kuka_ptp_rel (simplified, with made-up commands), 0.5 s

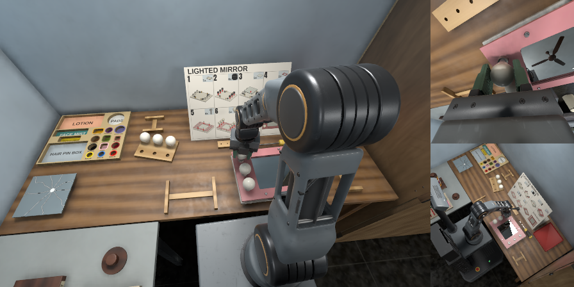R joints -1 13 129 0 38 16, 400 7 863, 0 0 -100, -26 -97 0, 40. Torso joints 434. Base. Head -7 53. Camera 14 157 1454, 60 -8 -80, -13 -99 0

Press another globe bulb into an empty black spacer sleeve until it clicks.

PTP_REL {A1 0.04, A2 0.27, A3 0.19, A4 0.00, A5 -0.44, A6 -0.04}
GRIP(33.4)
